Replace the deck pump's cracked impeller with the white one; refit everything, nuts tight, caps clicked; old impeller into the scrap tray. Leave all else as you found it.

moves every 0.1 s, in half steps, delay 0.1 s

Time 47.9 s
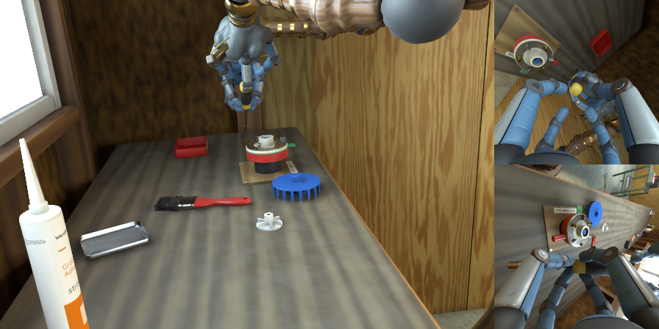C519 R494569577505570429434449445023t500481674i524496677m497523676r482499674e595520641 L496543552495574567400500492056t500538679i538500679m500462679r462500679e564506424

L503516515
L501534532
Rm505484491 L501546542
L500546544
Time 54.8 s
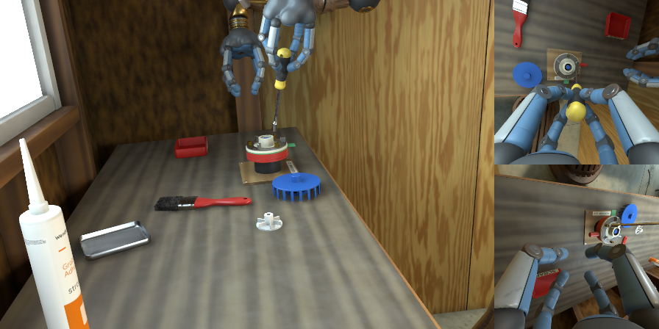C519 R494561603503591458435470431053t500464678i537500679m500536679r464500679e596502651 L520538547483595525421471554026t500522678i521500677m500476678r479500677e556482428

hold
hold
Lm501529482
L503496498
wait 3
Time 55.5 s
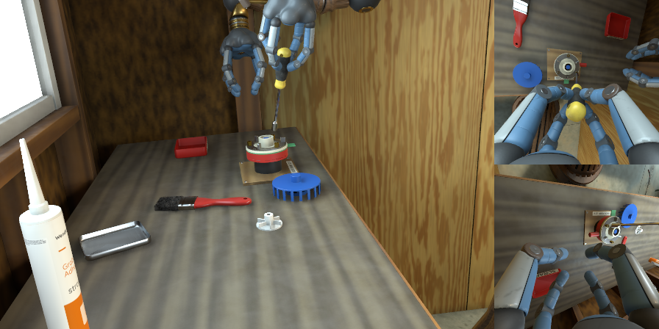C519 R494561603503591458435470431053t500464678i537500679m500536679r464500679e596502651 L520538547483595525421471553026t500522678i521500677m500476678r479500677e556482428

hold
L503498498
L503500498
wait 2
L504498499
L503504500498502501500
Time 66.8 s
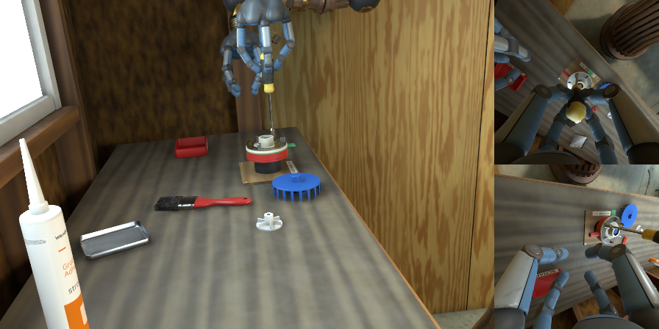C519 R494561603503591458435470431053t500464678i537500679m500536679r464500679e596502651 L511541561502600501598498521025t500522677i522500677m500476677r479500677e560482468

L506498498500406500500
L506498498500408500500e503506508
L503498498500408500500
L503496498500406500500
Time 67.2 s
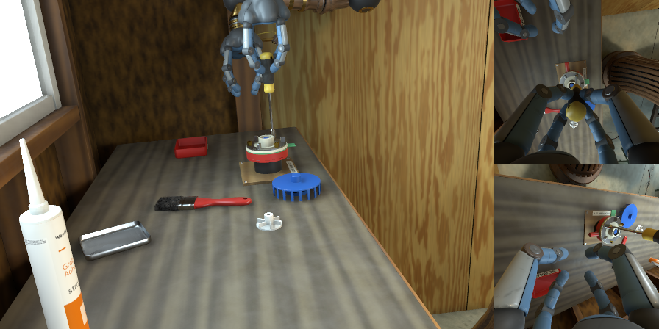C519 R494561603503591458435470431053t500464678i537500679m500536679r464500679e596502651 L511541561501600502567498574025t500522677i522500677m500476677r479500677e560485468

L504498499500404500500t500485492i484498492m500519490r517502491
L503498498501404502500t500496498i496500498m500505498r504500498
L503498498501410502500t500501500i501500500m500499500r499500500
L506498498500446500500t500501500i501500500m500499500r499500500
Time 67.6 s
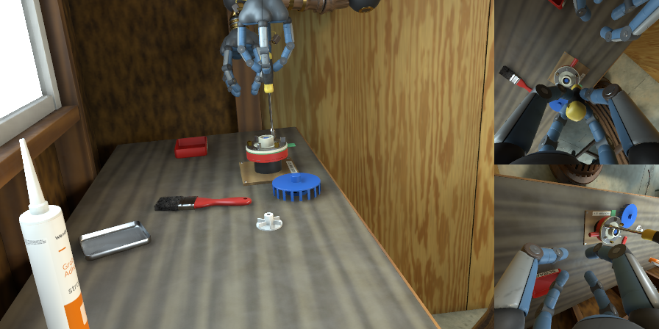C519 R494561603503591458435470431053t500464678i537500679m500536679r464500679e596502651 L511541561499600502492498600028t500523678i523500677m500475678r477500677e561490469

L504498499500482500500t500501499i501500499m500499499r499500499
Lt500502499i502500499m500498499r498500499
Lt500503499i503500499m500497499r497500499
Li503500500m500497500r497500500
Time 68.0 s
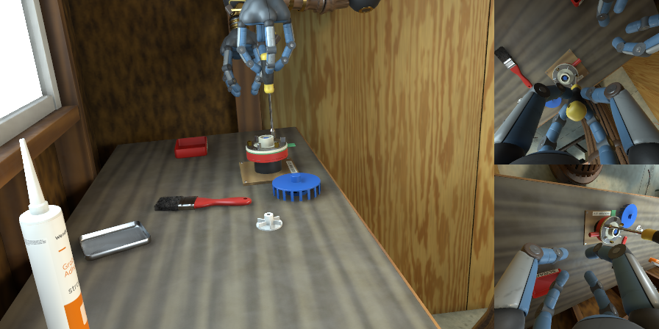C519 R494561603503591458435470431053t500464678i537500679m500536679r464500679e596502651 L511541561499600502484498599032t500525677i525500677m500473677r475500676e562490469

L505496496500510500500t500503501i503500501m500498501r497500501e498486507
L505496496500548500500t500503501i503500502m500498501r497500502e488456497
L503496498500584500500t500503501i503500502r497500502e480420490
L502496496500596500500t500502501m500499501e485428496
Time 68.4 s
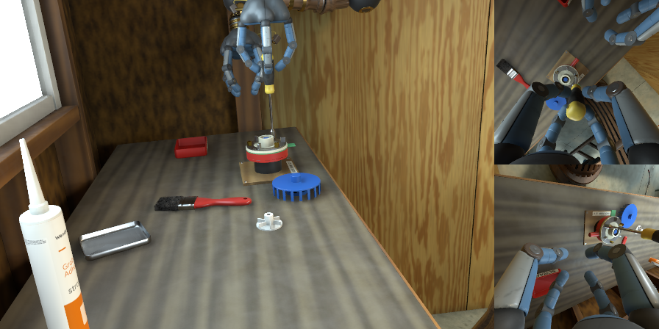C519 R494561603503591458435469431053t500464678i537500679m500536679r464500679e596502651 L511541561499600502518499598039t500530678i529500678m500470678r471500678e559481467

L501496494499594498500i502500501m500499501r498500501
L503496498499592498500e503486515
L503496498498592501500
L503496498498592501500e504490512
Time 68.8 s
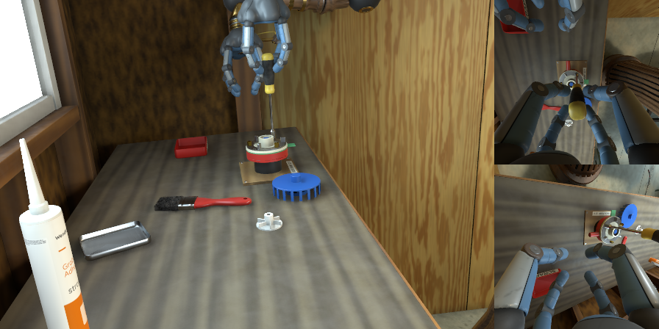C519 R494561603503591458435470431053t500464678i537500679m500536679r464500679e596502651 L511541561500600500578500562041t500531679i530500679m500469679r470500679e558476467

L505498496500592500500
L503498498500592500500e502490513
L503498498500592500500
L503496498500592500500
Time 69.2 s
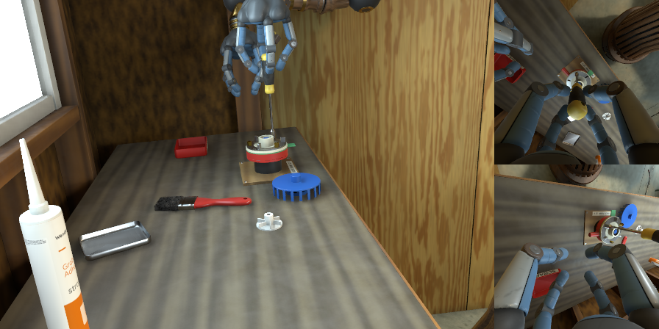C519 R494561603503591458435470431053t500464678i537500679m500536679r464500679e596502651 L511541561500600500600500496041t500531679i530500679m500469679r470500679e558474467

L504498499500592500500e502490513
L504498499500592500500
L503498498500592500500
L503498498500592500500e504496512
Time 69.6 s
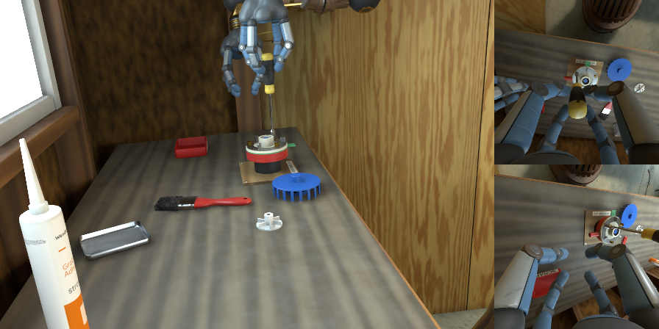C519 R494561603503591458435470431053t500464678i537500679m500536679r464500679e596502651 L511541561500600500574500432041t500531679i530500679m500469679r470500679e558473467

L503498498500592500500
L503496498500592500500e504494512
L505498496500592500500
L503498498500592500500e502490513
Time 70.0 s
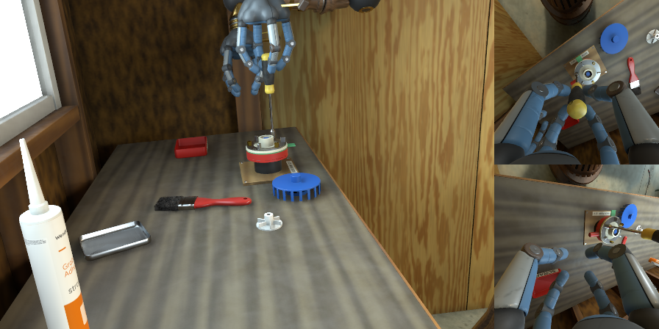C519 R494561603503591458435470431053t500464678i537500679m500536679r464500679e596502651 L511541561500600500512500401041t500531679i530500679m500469679r470500679e558472467

L503498498500592500500
L503496498501592502500
L503498498501592502500e501496512
L503498498500592500500
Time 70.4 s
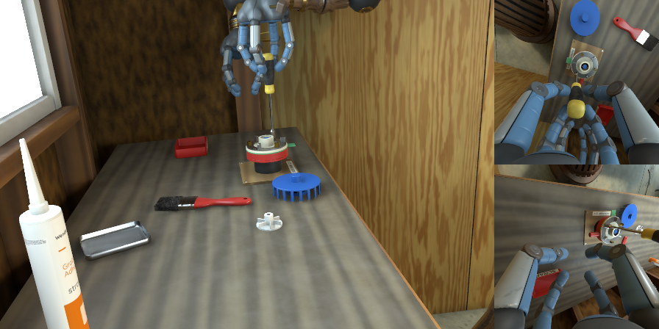C519 R494561603503591458435470431053t500464678i537500679m500536679r464500679e596502651 L511541561500600500444500417042t500531679i530500679m500469679r470500679e557470466

L505496496500592500500
L505498496500592500500e503496510
L503498498500592500500
L503498498501592502500t500499500i499500500m500501500r501500500
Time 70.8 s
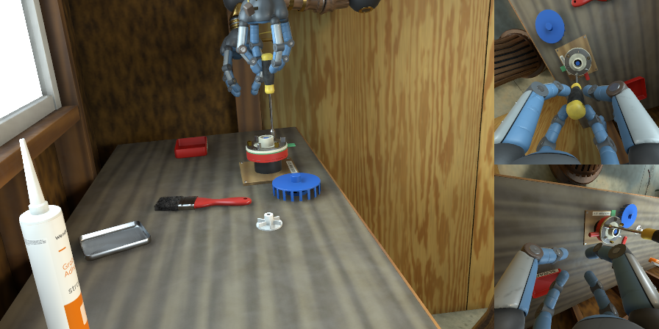C519 R494561603503591458435470431053t500464678i537500679m500536679r464500679e596502651 L511541561500600500404500473041t500530679i530500679m500469679r470500679e557469467

L504498499501592502500t500495500i495500500m500505500r505500500e501496509
L503498498500592500500
L503496498500574500500t500495500i494500500m500505500r505500500
L503498498500538500500t500498499i497500499m500503499r502500499
